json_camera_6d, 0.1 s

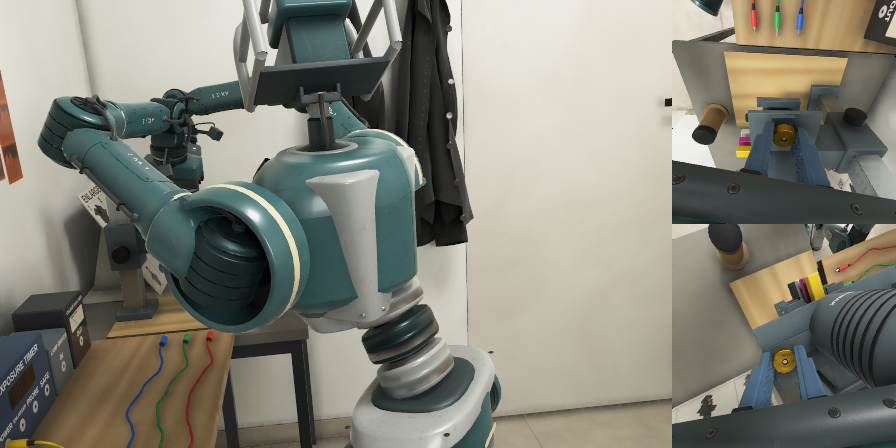R -329 -59 1443, 9 100 2, -11 3 -99, 24. L -317 -17 1289, -3 87 50, -99 -7 7, 24. Base. Camera 562, -7 -96 -27
{"right": {"position": [-0.329, -0.059, 1.443], "rotation": [0.990, -0.090, -0.109, -0.107, 0.026, -0.994], "gripper": 0.024}, "left": {"position": [-0.317, -0.017, 1.289], "rotation": [-0.097, 0.495, -0.864, -0.995, -0.074, 0.069], "gripper": 0.024}, "base": [0.000, 0.000, 0.000]}

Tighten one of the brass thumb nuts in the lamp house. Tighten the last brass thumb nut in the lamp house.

{"right": {"position": [-0.330, -0.060, 1.442], "rotation": [0.834, -0.070, -0.547, -0.543, 0.062, -0.837], "gripper": 0.018}, "left": {"position": [-0.317, -0.017, 1.288], "rotation": [-0.530, 0.405, -0.745, -0.848, -0.283, 0.448], "gripper": 0.018}, "base": [0.000, 0.000, 0.000]}
